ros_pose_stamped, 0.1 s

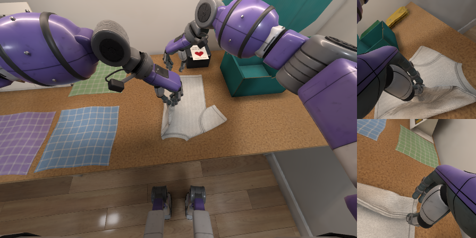R 610 14 87, 0 1 -100, 26 96 0, 32, tips 15 24 124, 21 70 125, 4 70 125, -13 71 121. L 416 29 105, 0 -1 -100, -9 100 -1, 0, tips 16 -43 123, 21 -58 125, 4 -55 124, -12 -53 122. Base. Head 0 62. Camera 170 0 444, 47 0 -88, 0 -100 0
right_pose: {position: {x: 0.6103, y: 0.0141, z: 0.0875}, orientation: {x: -0.132, y: -0.991, z: -0.003, w: 0.000}}
right_gripper: {position: 0.0315}
right_thumb: {thumb_x: 0.0150, thumb_y: 0.0237, thumb_z: 0.1242}
right_index: {index_x: 0.0207, index_y: 0.0702, index_z: 0.1251}
right_middle: {middle_x: 0.0039, middle_y: 0.0703, middle_z: 0.1251}
right_ring: {ring_x: -0.0128, ring_y: 0.0707, ring_z: 0.1213}
left_pose: {position: {x: 0.4162, y: 0.0294, z: 0.1051}, orientation: {x: -0.044, y: 0.999, z: -0.003, w: 0.002}}
left_gripper: {position: 0.0000}
left_thumb: {thumb_x: 0.0156, thumb_y: -0.0430, thumb_z: 0.1226}
left_index: {index_x: 0.0214, index_y: -0.0576, index_z: 0.1252}
left_middle: {middle_x: 0.0037, middle_y: -0.0548, middle_z: 0.1241}
left_ring: {ring_x: -0.0123, ring_y: -0.0525, ring_z: 0.1219}
base: {forward: 0.0000, left: 0.0000, turn_left: 0.000}
head: {pan: 0.000, tilt: 1.083}

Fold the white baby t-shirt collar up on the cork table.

right_gripper: {position: 0.0318}
right_thumb: {thumb_x: 0.0152, thumb_y: 0.0234, thumb_z: 0.1242}
right_middle: {middle_x: 0.0039, middle_y: 0.0695, middle_z: 0.1250}
right_ring: {ring_x: -0.0128, ring_y: 0.0708, ring_z: 0.1212}
left_pose: {position: {x: 0.4161, y: 0.0525, z: 0.1101}, orientation: {x: -0.044, y: 0.999, z: -0.002, w: 0.001}}
left_thumb: {thumb_x: 0.0167, thumb_y: -0.0509, thumb_z: 0.1195}
left_index: {index_x: 0.0202, index_y: -0.0503, index_z: 0.1229}
left_middle: {middle_x: 0.0039, middle_y: -0.0540, middle_z: 0.1238}
left_ring: {ring_x: -0.0123, ring_y: -0.0524, ring_z: 0.1219}
base: {forward: 0.0000, left: -0.0002, turn_left: 0.000}
